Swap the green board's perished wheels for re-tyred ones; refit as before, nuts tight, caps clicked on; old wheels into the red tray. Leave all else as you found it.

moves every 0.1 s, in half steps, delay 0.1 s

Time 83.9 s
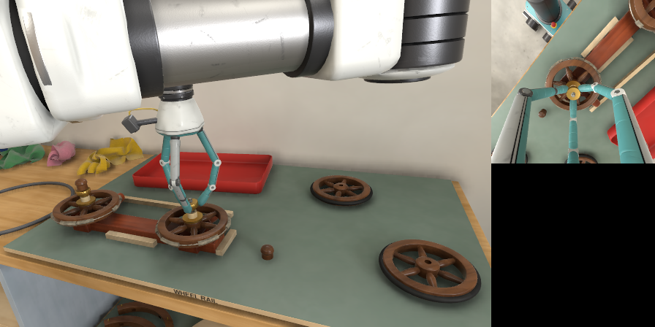C522 R470577389500600500510500599024t500482699i517509699m484510699e533500328

Rt500508498i491493496m509495497
R496498499
hold
hold
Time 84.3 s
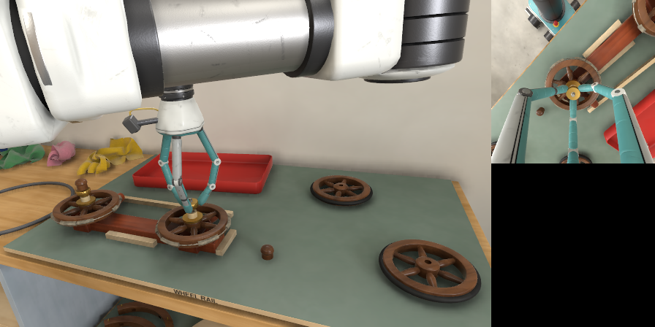C522 R470577389500600500507500600025t500481699i517509699m484509699e533500328

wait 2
R496498499
hold
Ri490494497m509494497
Rt500510497i489493496m511493496
Rt500509498i491494497m509494497
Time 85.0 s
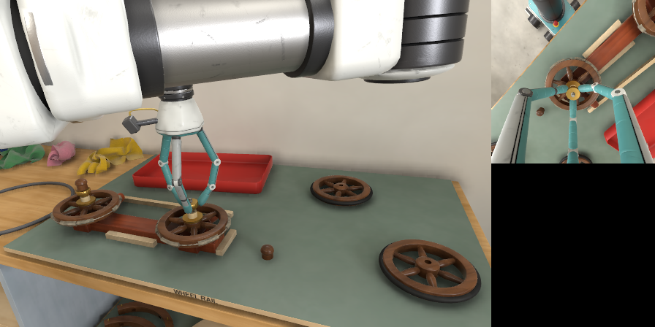C522 R470578389500600500507500600025t500481699i517509698m484509699e533500328

R496490499i491493497
R496478499
R496462499
R496450499t500510497i490492496m512494496
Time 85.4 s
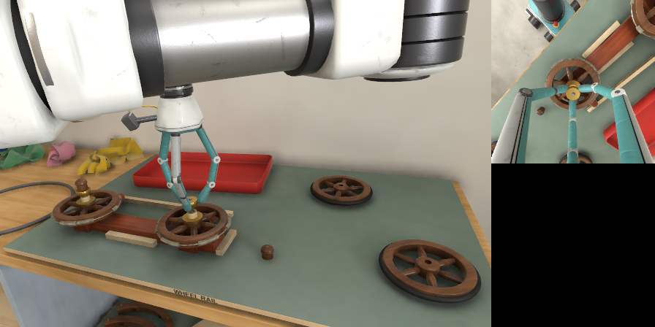C522 R470575389500600500507500600025t500481699i516509698m483509699e533500328

R510454500500502500500t500512496i488491495m514493495
R535468506500506500500t500509497i492493497m510495497
R569494511500512500500i491493497
R595524516500518500500
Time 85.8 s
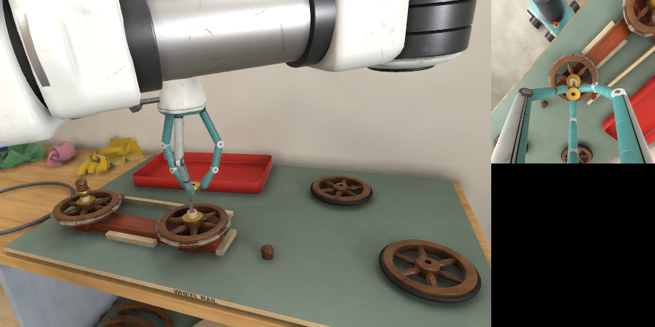C522 R474569390500600500510500600025t500482699i517509699m484509699e534497326

R611550518500522500500i489492496m510493496e514518441
R613566519500524500500t500510497i488491496m512492496
R607578517500522497500t500512497i486490495m514491495
R596588515500522497500t500512496i485490494
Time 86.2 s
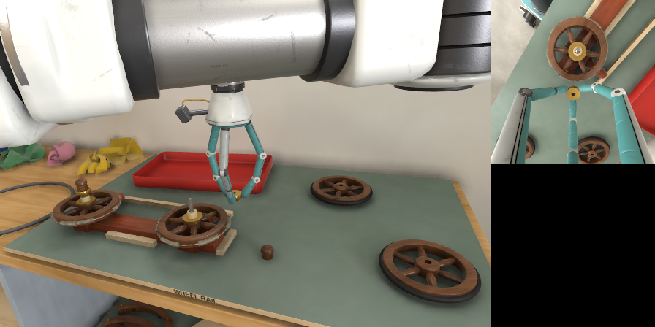C522 R494578394499600500523501597024t500482699i517509699m484509699e536500317

R575588513501520498500
R550578507501516498500
R525558504501512498500
R507534500
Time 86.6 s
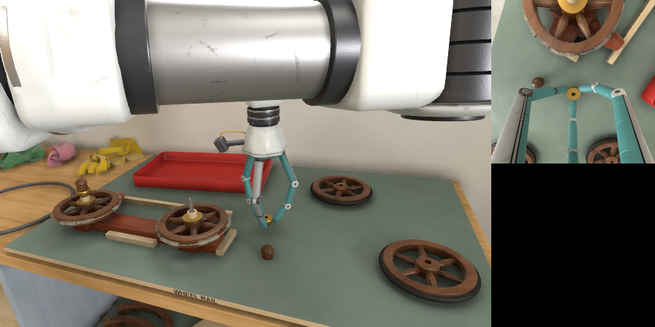C522 R507594396499600499534501594024t500482699i517509699m484509699e537506314

R498514499t500508498i491493497m509494497
hold
hold
hold
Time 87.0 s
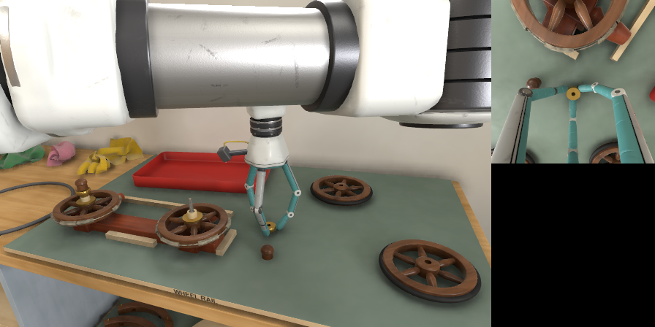C522 R508597396500600499536501593025t500482699i517509699m484509699e536507314

R497498500
Rt500506498i493495497m507496497
R497498500500502500500t500502499i498498499m502499499
R497498500500504500500t500499500i501500500m499500500
Rt500499500i501501500m499501500
R497494498t500499500i502501500m499501500
R497480498t500498500i502501500m498501500
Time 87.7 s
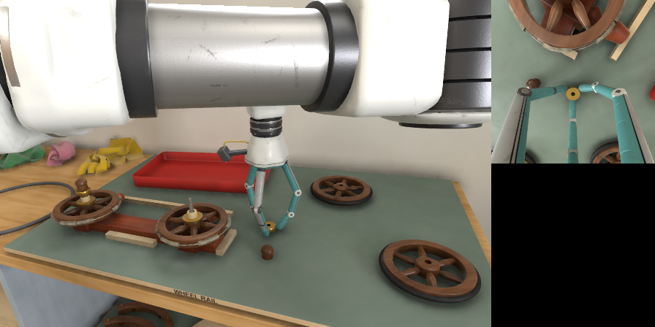C522 R508597396499600499538501593028t500480699i518510699m482510699e536507314

R494462498t500494500i505503500m495503500
R480438497
R459420492i503502501m497502501e501470498
R434412488m499501501
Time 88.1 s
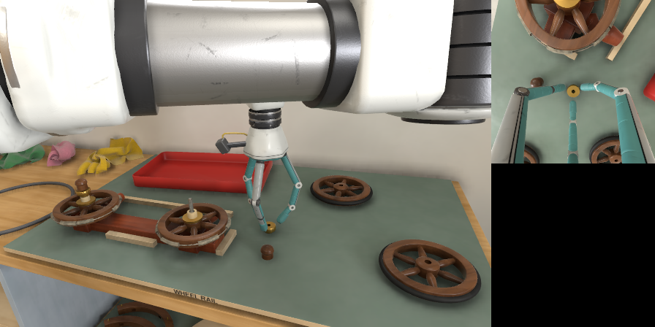C522 R507592396499600500538501593038t500474699i523512699m478512699e537506313

R415414484t500499500
R400424480500500500500
R393434480
R388448479
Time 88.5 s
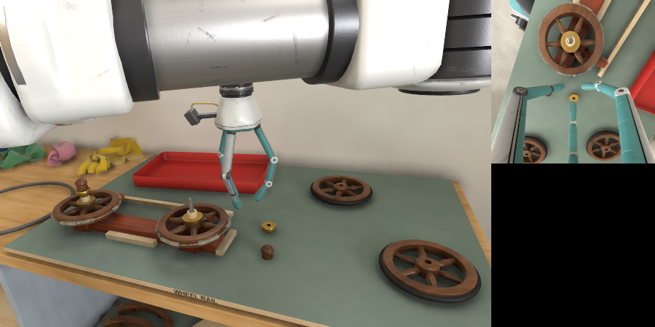C522 R493577393500600500538500593041t500473699i524513700m477513700e536500316

R393460480
R410486483
R432510487
R462538491e496512515
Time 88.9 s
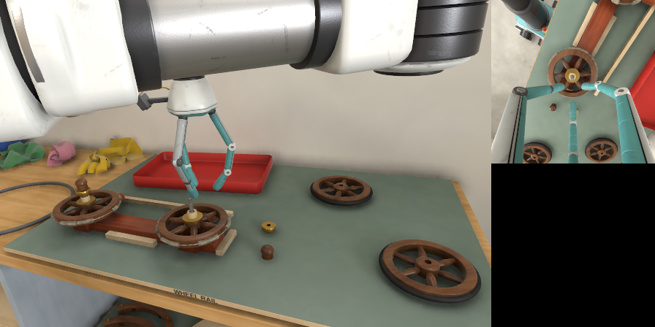C522 R474569390500600500538500593041t500473699i524513700m477513700e534498325

R484552495e500516500
R497554498
R498546499
R497532498
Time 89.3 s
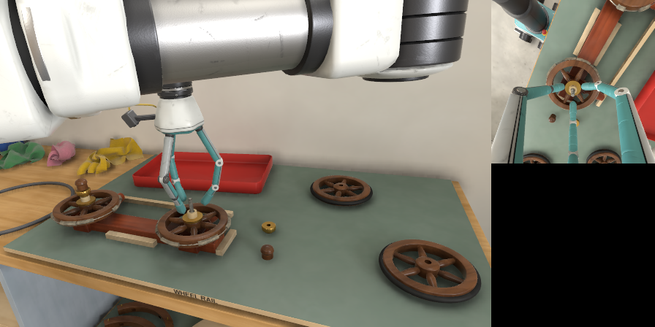C522 R470578389500600500538500592041t500473699i524513700m477513700e533500328

hold
hold
hold
hold
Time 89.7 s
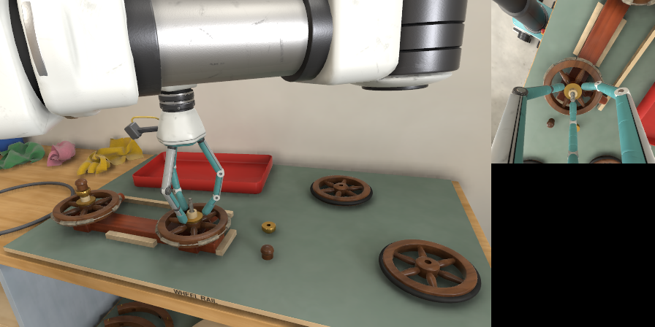C522 R470582389499600500538500593041t500473699i524513700m477513700e533502328

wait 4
R498496499
hold
hold
hold
R500500500t500502501i497499500m503498500
R501500498t500507501i492496500m508496500
R501500498t500512500i489494500m511494500
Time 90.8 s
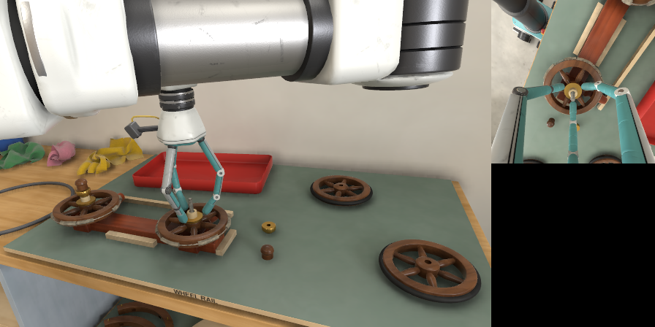C522 R470582389499600500538500593040t500473699i523513700m477513700e533502328

Rt500504499i498499499m502499499
Rt500506498i493496498m507496498
Rt500502500i498499500m502498500
Rt500503501m503498501
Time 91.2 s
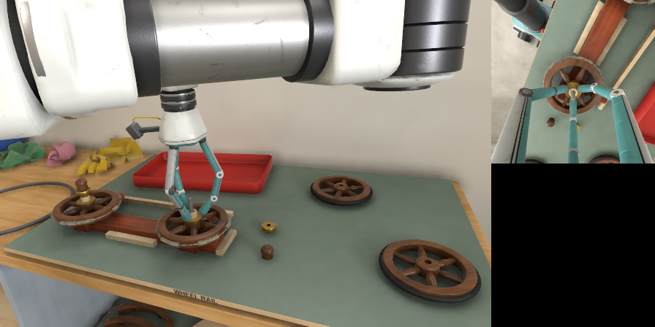C522 R470582389499600500538500593022t500482699i515509699m485509699e533502327

Rt500499500m499500500
Rt500503499i495497498m505498498
hold
Rm504498499
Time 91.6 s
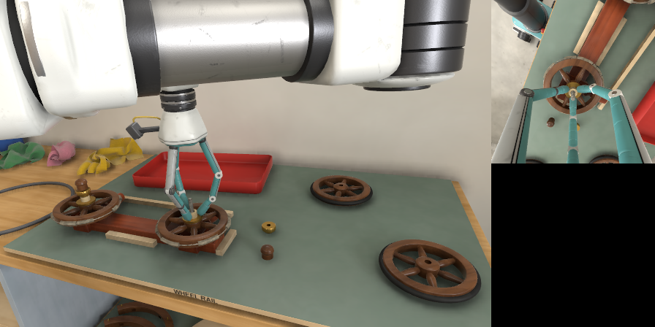C522 R470582389499600500538500593017t500484699i513507699m488507699e533502327

R498494499t500504499i494497498m505497499
R498476499t500505498i493496497m506497498
R497454498
R497434498m506497498
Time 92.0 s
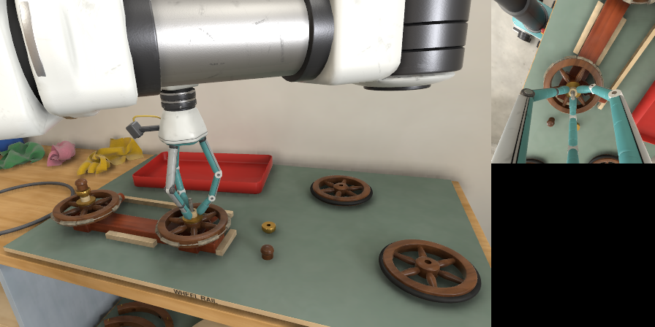C522 R470581389499600500538500593014t500485699i512507699m489506699e533502327

R499430502
R518448516
R539478534m507497498
R563514552
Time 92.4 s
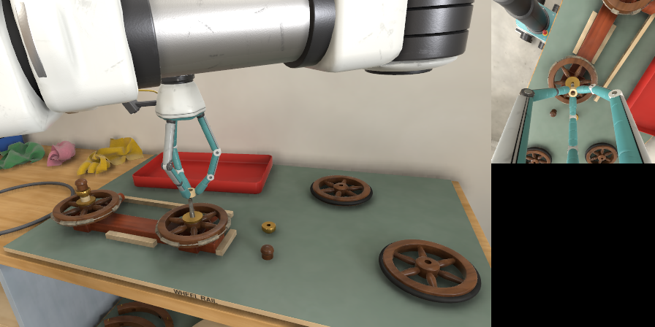C522 R471570390500600500538500593014t500485698i512507699m489506699e533498326

R580542567e502516497
R586564572e500520503
R586574572
R581580565t500505499i492495498m508497497
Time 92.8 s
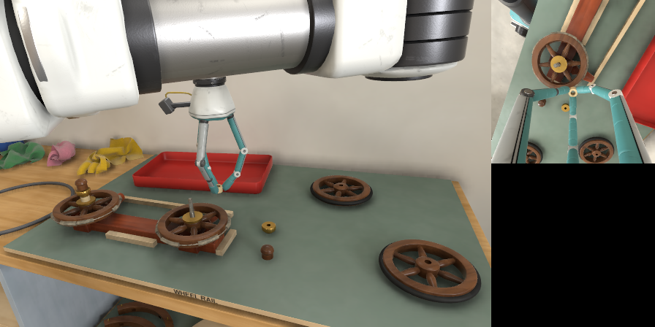C522 R485576401499600499538501593014t500485698i512507699m490506699e533500327

R573584559t500506498i491494497m509496496
R555578543t500507498i489493496m511495496
R536566529m510495496
R515544514
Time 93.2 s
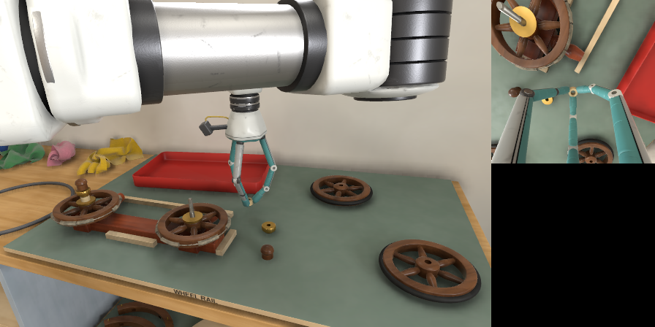C522 R500593413499600499538501593013t500486698i512507699m490506698e531507332

R504524505t500504499i492496498m506498498
hold
hold
hold
